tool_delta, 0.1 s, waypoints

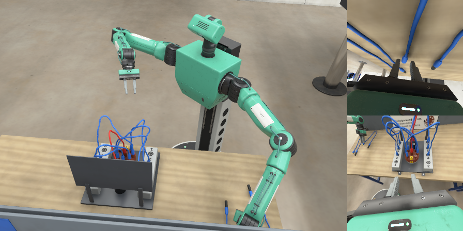R -199 905 1215, 13 68 -72, -99 1 -17, 34. L 391 1191 654, 26 76 60, -92 0 39, 28. Base. Camera 1219, 3 66 75, 100 -4 0

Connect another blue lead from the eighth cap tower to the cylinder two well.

R500500501500500500500 L506499507500500500500 B500500500
